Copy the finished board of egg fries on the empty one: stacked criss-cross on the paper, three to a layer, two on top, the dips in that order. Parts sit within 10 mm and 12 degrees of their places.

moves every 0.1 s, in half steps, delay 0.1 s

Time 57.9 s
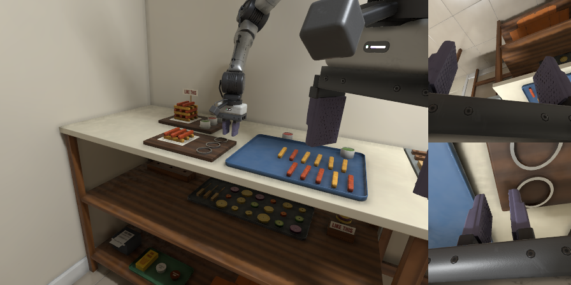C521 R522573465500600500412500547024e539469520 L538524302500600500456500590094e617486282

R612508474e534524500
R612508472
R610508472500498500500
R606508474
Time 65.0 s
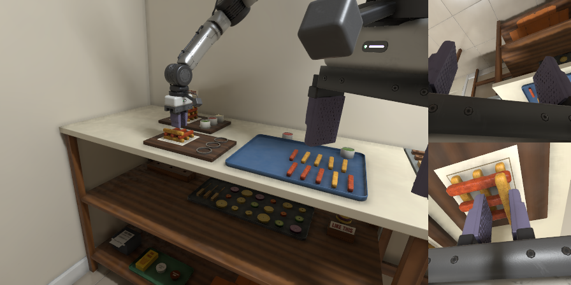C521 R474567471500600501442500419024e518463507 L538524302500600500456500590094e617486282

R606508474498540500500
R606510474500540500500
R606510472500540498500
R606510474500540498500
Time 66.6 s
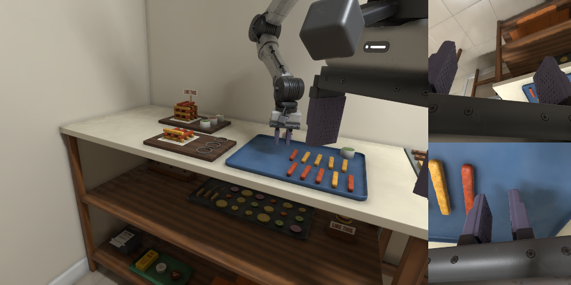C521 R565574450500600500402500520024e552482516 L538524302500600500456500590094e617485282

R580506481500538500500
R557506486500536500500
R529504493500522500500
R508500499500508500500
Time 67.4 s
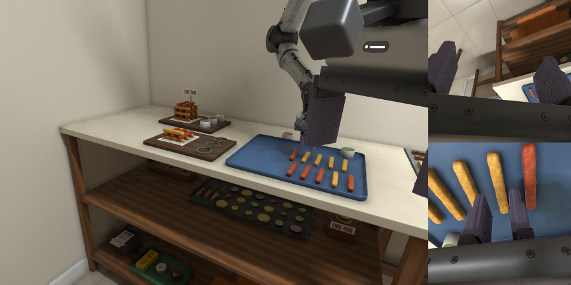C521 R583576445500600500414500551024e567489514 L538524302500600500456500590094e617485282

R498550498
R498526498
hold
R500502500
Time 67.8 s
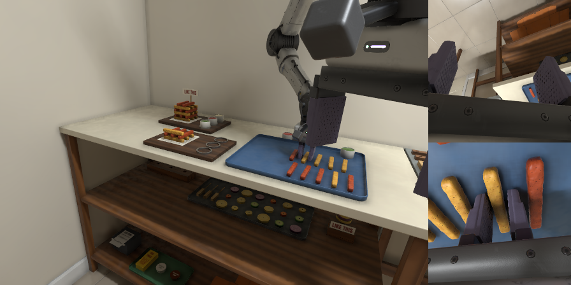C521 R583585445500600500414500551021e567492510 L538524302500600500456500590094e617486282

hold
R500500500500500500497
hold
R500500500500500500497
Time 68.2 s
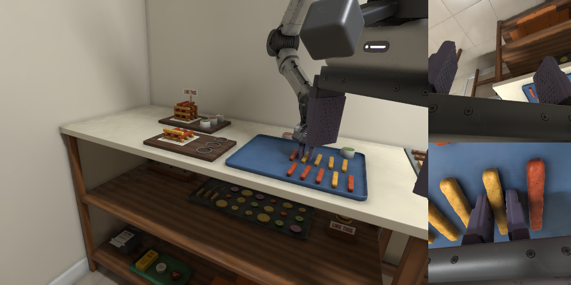C521 R583585445500600500414500551018e567492510 L538524302500600500456500590094e617486282

hold
R500500500500500500497
hold
hold
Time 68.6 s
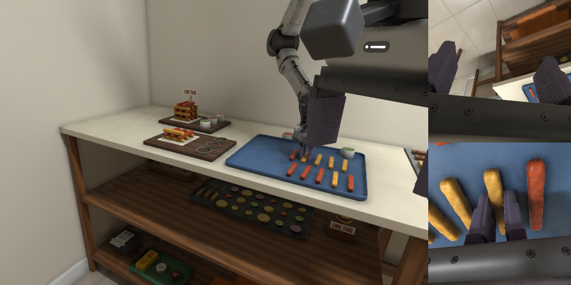C521 R583585445500600500414500551014e567492510 L538524302500600500456500590094e617486282

hold
R500500500500500500497
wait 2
R500478500500498500500
R492458503500494500500
R463450514500482500500
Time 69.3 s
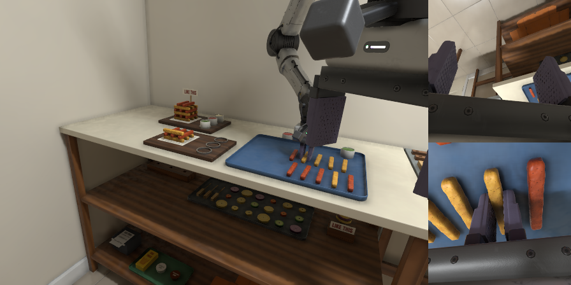C521 R583584445500600500414500550013e567492511 L538524302500600500456500590094e617486282

R430456524500470500500
R406468528500462500500
R401482529500460500500
R399488529500462500500
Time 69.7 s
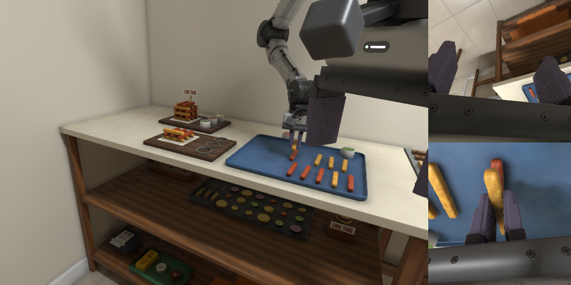C521 R570575449500600500405500533013e556484516 L538524302500600500456500590094e617486282

R399490531500462500500
R397490533500462500500
R397490533500460500500
R397490531500460500500
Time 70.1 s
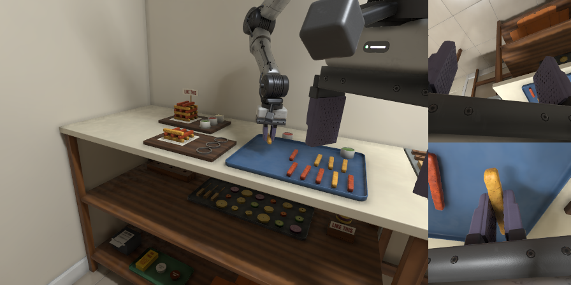C521 R548572456500600500400500504013e543474518 L538524302500600500456500590094e617486282

R399490531500462500500
R399490531500462500500
R399490531500460500500
R397490531500460500500
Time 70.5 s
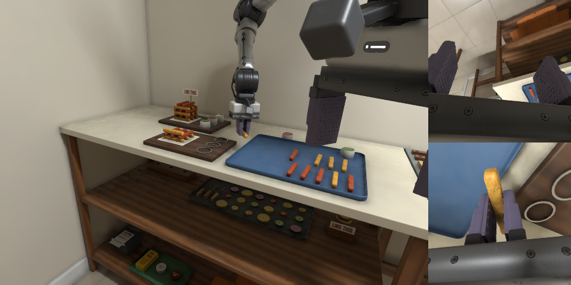C521 R527570463500600500403500476013e534465519 L538524302500600500456500590094e617486282

R399490531500460500500
R397490533500460500500
R397492531500460500500
R397496531500460500500
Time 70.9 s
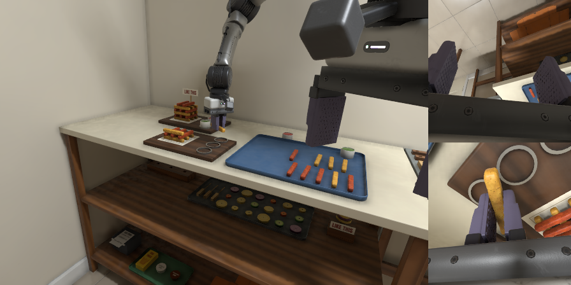C521 R505568469500600500414500449013e527460518 L538524302500600500456500590094e617486282

R399500529500460500500
R399502531500460502500
R405502530500460502500
R422502525500460500500
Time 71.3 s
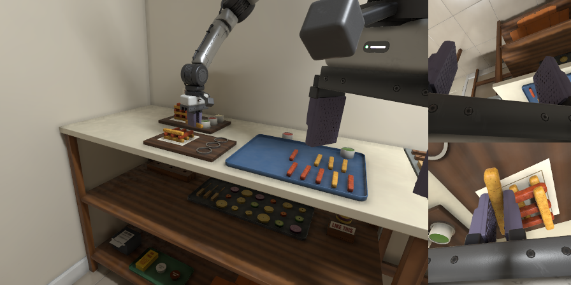C521 R482568476500600500432500426013e521460513 L538524302500600500456500590094e617486282

R443502516500464500500
R471502509500476500500
hold
hold
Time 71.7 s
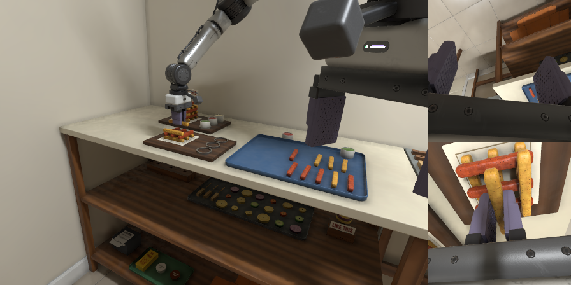C521 R470568480500600500452500412013e518462507 L538524302500600500456500590094e617486282

hold
hold
R502522500e495510487
R502540500
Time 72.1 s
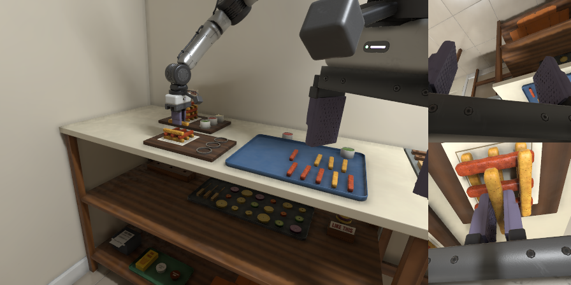C521 R470569480500600500452500412013e518462507 L538524302500600500456500590094e617486282

R502536498
R502522500500500500511
hold
hold
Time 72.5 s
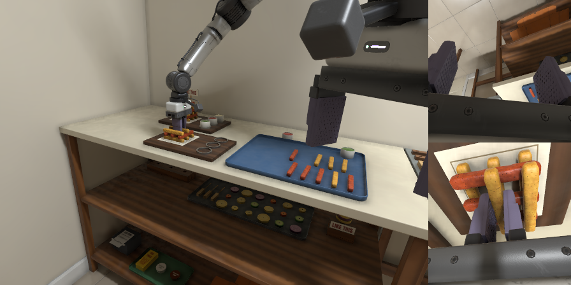C521 R470575480500600500453500412013e518467503 L538524302500600500456500590094e617486282

hold
hold
hold
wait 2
R500478500500502500500
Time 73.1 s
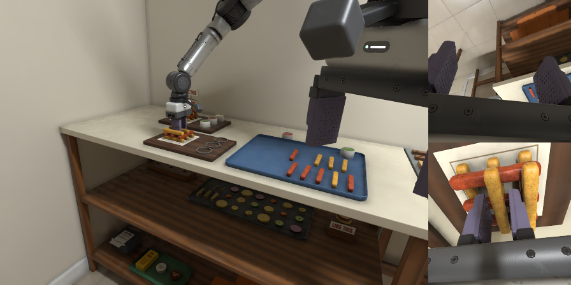C521 R470575480500600500453500412024e518467503 L538524302500600500456500590094e617486282

R510460497500506500500
R541458488500518502500
R582474475500532500500
R605492467500538498500
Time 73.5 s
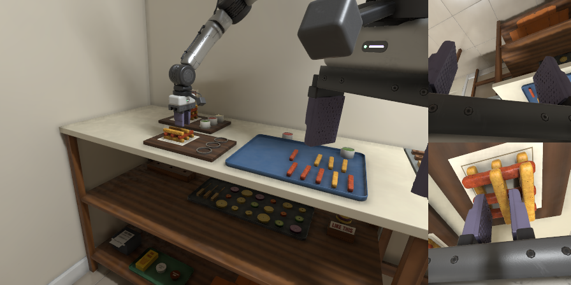C521 R476568478499600500444500417024e519461509 L538524302500600500456500590094e617486282

R609502464500540498500
R611508464500540500500
R611510464500538500500
R611510466500538500500
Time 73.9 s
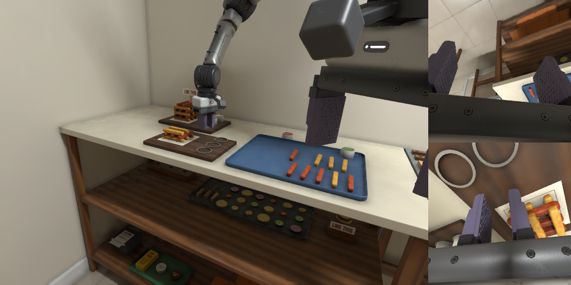C521 R499568470500600500423500436024e524459516 L538524302500600500456500590094e617486282

R609508464500540500500
R609510464500540498500
R611510464500540498500
R611510464500540500500
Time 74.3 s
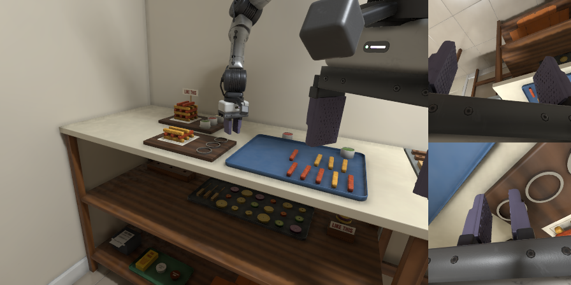C521 R523570463500600500408500460024e530464518 L538524302500600500456500590094e617486282

R611508464500540500500
R609508464500540500500
R609510464500538500500
R609510464500538500500
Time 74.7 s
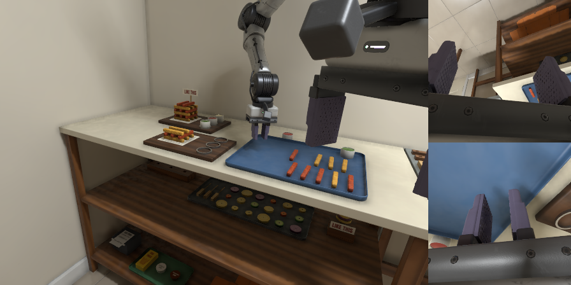C521 R546572455500600500401500488024e539472518 L538524302500600500456500590094e617486282

R611508464500538500500
R611508464500540500500e561548485
R609508464500540500500
R607510464500538500500
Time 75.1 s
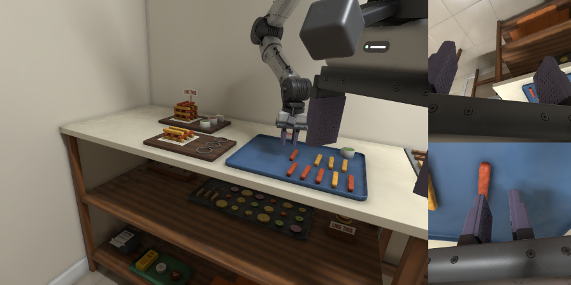C521 R570574448500600500401500517024e552483515 L538524302500600500456500590094e617486282

R603510467500538500500
R584506475500538500500
R556504482500536500500
R527502491500522500500
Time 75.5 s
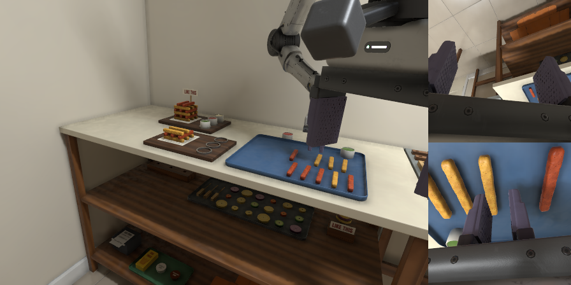C521 R590576441500600500410500544024e568492511 L538524302500600500456500590094e617486282

hold
hold
hold
R500532500
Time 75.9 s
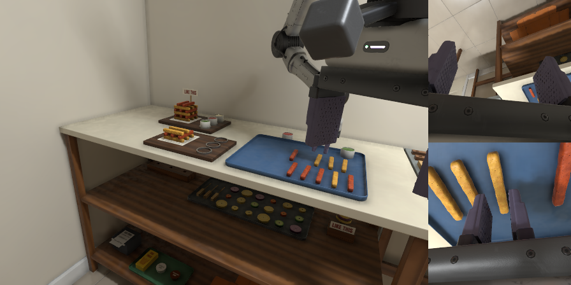C521 R592576441500600500413500549024e572493511 L538524302500600500456500590094e617486282

R498558500500500500497
R498550498
R498524500
R500508502
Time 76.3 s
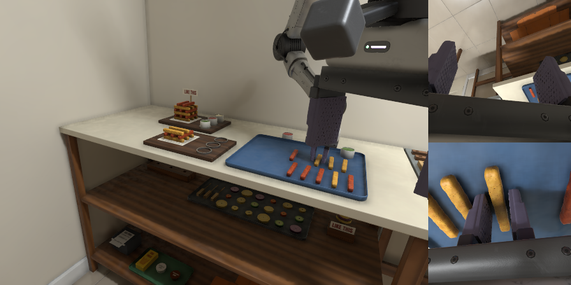C521 R591585440500600500413500549024e573495508 L538524302500600500456500590094e617486282

hold
hold
R500500500500500500497
hold
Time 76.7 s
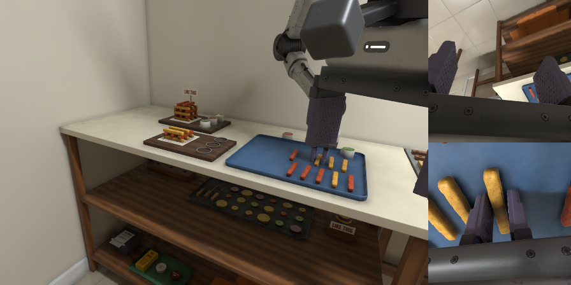C521 R592585441500600500413500549018e574496507 L538524302500600500456500590094e617486282

R500500500500500500497
hold
R500500500500500500497
hold
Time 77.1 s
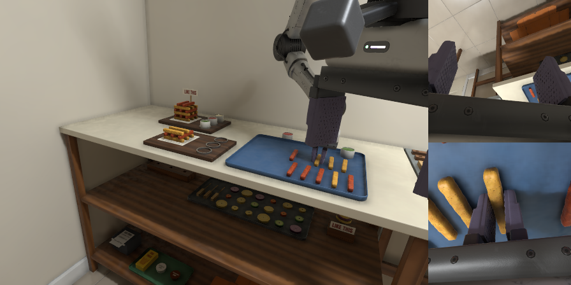C521 R592585441500600500413500549014e574496507 L538524302500600500456500590094e617486282

hold
hold
R500500500500500500497
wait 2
R500478500
R492458503500496500500
R462450516500482500500
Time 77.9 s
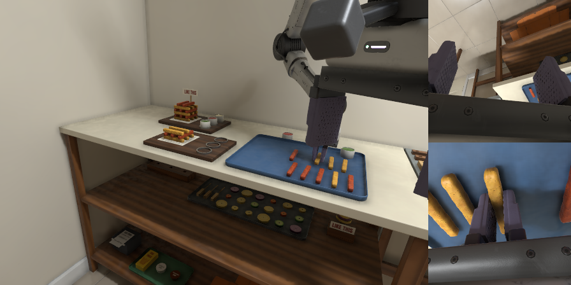C521 R591582440500600500413500549013e573495508 L538524302500600500456500590094e617486282

R427456530500468500500e423460530
R402470539500462500500
R394484542500460500500
R394490542500460498500
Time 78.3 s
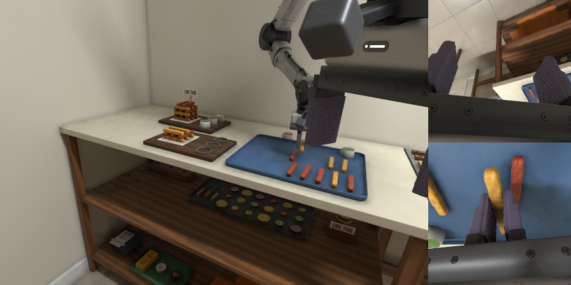C521 R575574447500600500404500528013e560487514 L538524302500600500456500590094e617486282

R394490544500462500500
R392490544500462500500
R394490544500462500500
R392490542500462500500
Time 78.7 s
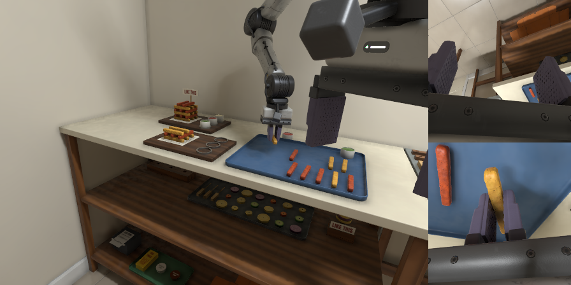C521 R553572456500600500400500499013e545476518 L538524302500600500456500590094e617486282

R394490542500462500500
R394490542500462500500
R392490542500462500500
R392490544500460500500
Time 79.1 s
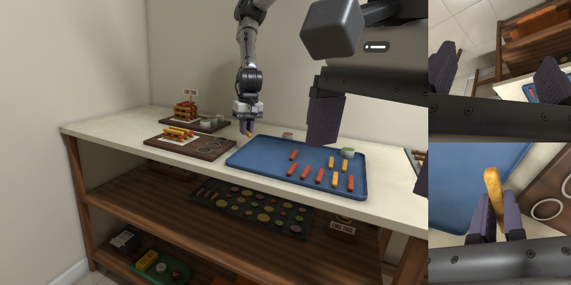C521 R530570465500600500404500472013e535465520 L538524302500600500456500590094e617486282

R392490544500460500500
R394492542500460500500
R394492542500460500500
R394494542500460500500
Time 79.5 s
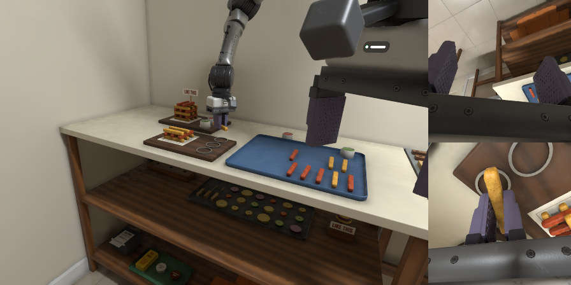C521 R507568474500600500416500445013e528458520 L538524302500600500456500590094e617486282

R394496544500462500500
R394500542500462500500
R400502539500460502500
R421504531500460502500
